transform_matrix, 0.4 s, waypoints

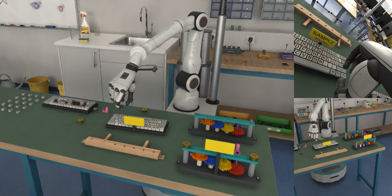R 470 -252 917, 3 -10 -99, 98 -20 5, 18, tips 24 39 154, 24 94 157, 9 62 105, -14 57 94, -31 56 84. Base. Camera 1560 249 1513, -86 -30 -41, -32 95 0
matrix: 0.207 0.978 0.030 0.470 0.974 -0.203 -0.104 -0.252 -0.095 0.051 -0.994 0.917; gripper: 0.018; thumb: 0.024 0.039 0.154; index: 0.024 0.094 0.157; middle: 0.009 0.062 0.105; ring: -0.014 0.057 0.094; little: -0.031 0.056 0.084
base: 0.000 0.000 0.000

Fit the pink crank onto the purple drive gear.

matrix: 0.268 0.963 0.010 0.433 0.954 -0.264 -0.142 -0.390 -0.134 0.048 -0.990 0.879; thumb: 0.024 0.038 0.154; little: -0.030 0.056 0.084
